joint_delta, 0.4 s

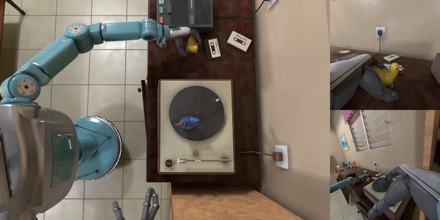R joints 68 37 -14 119 -91 81 -123, 459 -108 338, -17 79 -59, 93 33 17, 96, tips 15 -12 123, 21 106 124, 4 106 125. L joints 51 53 -33 65 65 -27 46, 695 472 38, 53 -47 -70, -77 -62 -16, 69, tips 15 -5 124, 21 -89 126, 4 -88 125. Torso joints 239. Camera 558 76 1015, 1 11 -99, 100 -3 0

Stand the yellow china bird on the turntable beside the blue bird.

L501499500497501502498488t500494500i500507500m500508500
